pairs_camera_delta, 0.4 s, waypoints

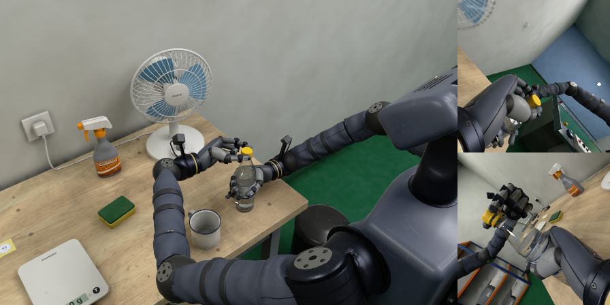R 35 111 1206, -29 59 -75, -96 -22 20, 13, tips 15 27 122, 21 61 124, 4 49 122, -12 54 119, -28 88 110. L 48 1 1160, 99 15 -4, -13 65 -75, 11, tips 16 -30 124, 15 -69 125, 6 -44 64, -10 -41 57, -22 -41 52. Camera 1849, 0 -75 -66

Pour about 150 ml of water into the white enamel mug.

R: position x=-16 y=-6 z=+6 rotation rx=+0.2 ry=+19.3 rz=+17.9 grip=-12 thumb thumb_x=+0 thumb_y=+12 thumb_z=-2 index index_x=+0 index_y=-5 index_z=-1 middle middle_x=+0 middle_y=-1 middle_z=+0 ring ring_x=+0 ring_y=+0 ring_z=+0 little little_x=+1 little_y=-1 little_z=+0 | L: position x=+0 y=+0 z=-1 rotation rx=-0.1 ry=-19.3 rz=-16.8 grip=-11 thumb thumb_x=+2 thumb_y=-21 thumb_z=-7 index index_x=+3 index_y=+21 index_z=-7 middle middle_x=+0 middle_y=+0 middle_z=-1 ring ring_x=+0 ring_y=-1 ring_z=-1 little little_x=+0 little_y=+0 little_z=-1
